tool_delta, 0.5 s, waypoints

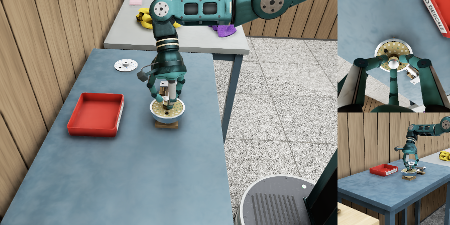R 8 521 668, 0 100 0, -22 0 97, 31, tips 0 -25 152, 20 12 153, -20 12 153. Base. Camera 606, 1 65 76, 100 -2 0

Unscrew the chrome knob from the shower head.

R500500500500500520515t500494500i507504500m493504500 B500500500
